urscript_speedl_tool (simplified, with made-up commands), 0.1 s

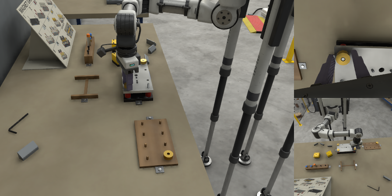R -61 539 839, 0 100 0, -36 0 93, 35. Base. Camera 608, 1 58 81, 100 -2 0

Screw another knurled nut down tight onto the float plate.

speedl(in_tool([0.000, 0.000, 0.000, 0.00, 0.00, 0.00]), a=5)
rq_move(255)
set_base([0.000, 0.000, 0.00])
